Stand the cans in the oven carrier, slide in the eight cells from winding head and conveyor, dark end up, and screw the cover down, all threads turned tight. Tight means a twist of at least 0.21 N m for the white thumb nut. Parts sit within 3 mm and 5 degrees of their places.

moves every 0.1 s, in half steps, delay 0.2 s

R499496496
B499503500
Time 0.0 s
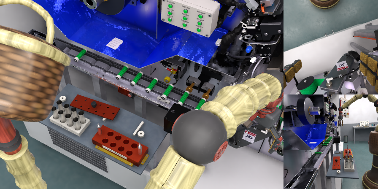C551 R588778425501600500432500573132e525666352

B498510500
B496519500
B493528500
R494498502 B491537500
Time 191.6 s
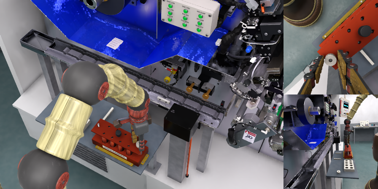C551 R492830454500600500446500584034e463677398

R501498497500382500500
R499498498500382500500
R501496497501382502500
R501496497501380502500
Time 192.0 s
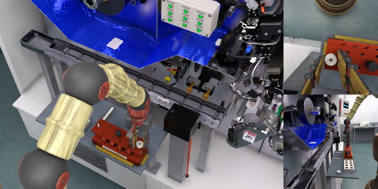C551 R492830454500600500401500511034e463677398

R501496497503380501500
R499498498502382499500
R499496498500382500500
R499496498500382500500
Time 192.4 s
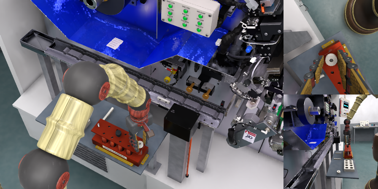C551 R492830454500600500429500429034e463677398

R500496500501382502500
R499498498501380502500
R499496498503380501500
R499496496503382501500
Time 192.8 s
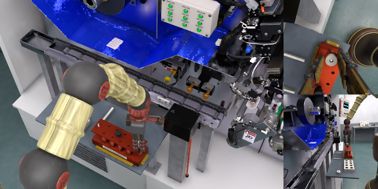C551 R492830454500600500511500401034e463677398

R499496496500390500466
R499498498500430500500
hold
hold
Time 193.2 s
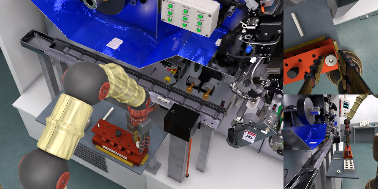C551 R492830454500600500576500435034e463677398

hold
hold
R497496499500508500500
R497496499500550500500
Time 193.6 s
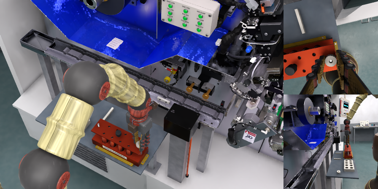C551 R492830454500600500576500435027e463677398

R499496498502594499500
R499496498500616500500
R499496498500620500500
R497496499500622500500
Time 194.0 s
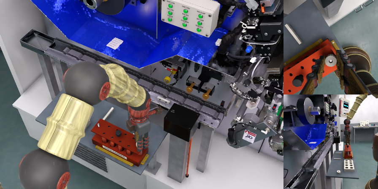C551 R492830454500600500529500404027e463677398

R497496499499622498500
R498496501499620498500
R498496501500620500500
R498496501501620502500
